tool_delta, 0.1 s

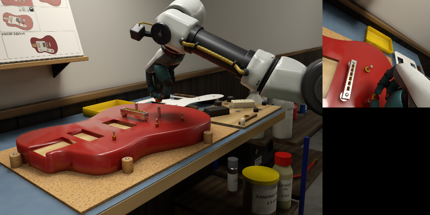R -12 165 746, 0 100 0, -47 0 88, 3, tips 18 33 106, 18 58 108, 7 45 62, -10 42 56, -22 42 51. Base. Camera 258, -1 24 97, 100 4 0

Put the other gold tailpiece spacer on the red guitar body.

R500500503500500500497t500505498i501494497m500500500r500500500l500500500 B500500500
